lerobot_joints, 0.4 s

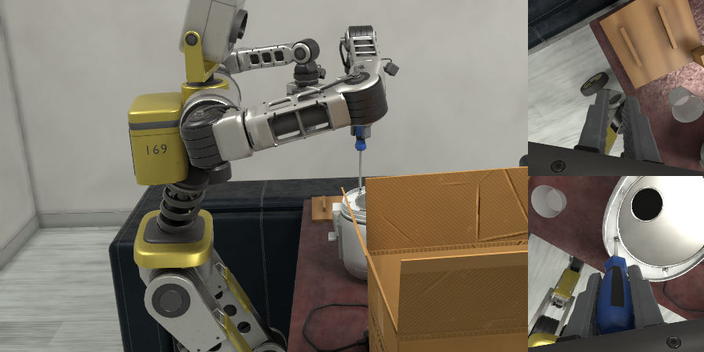R joints 102 8 -80 91 -77 100 -132, 380 41 323, -2 3 -100, 61 -79 -3, 24. L joints 96 96 -87 127 96 -98 74, 291 391 243, -1 0 -100, 69 -73 0, 15. Torso joints 395. Base. Camera 128 -1618 817, 1 94 -33, 100 -4 -7
{"right_j1.pos": 101.6, "right_j2.pos": 7.8, "right_j3.pos": -80.0, "right_j4.pos": 90.8, "right_j5.pos": -76.9, "right_j6.pos": 99.8, "right_j7.pos": -132.2, "right_grip.pos": 22, "left_j1.pos": 96.4, "left_j2.pos": 96.2, "left_j3.pos": -86.6, "left_j4.pos": 126.8, "left_j5.pos": 95.6, "left_j6.pos": -98.5, "left_j7.pos": 74.5, "left_grip.pos": 13, "t1.pos": 395.2, "forward.pos": 0.0, "left.pos": 0.0, "turn_left.pos": 0.0}

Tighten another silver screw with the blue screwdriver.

{"right_j1.pos": 100.5, "right_j2.pos": 7.5, "right_j3.pos": -80.0, "right_j4.pos": 90.8, "right_j5.pos": -77.9, "right_j6.pos": 99.9, "right_j7.pos": -140.4, "right_grip.pos": 0, "left_j1.pos": 96.3, "left_j2.pos": 96.1, "left_j3.pos": -86.7, "left_j4.pos": 126.7, "left_j5.pos": 95.6, "left_j6.pos": -98.5, "left_j7.pos": 74.4, "left_grip.pos": 13, "t1.pos": 395.2, "forward.pos": 0.0, "left.pos": 0.0, "turn_left.pos": 0.0}
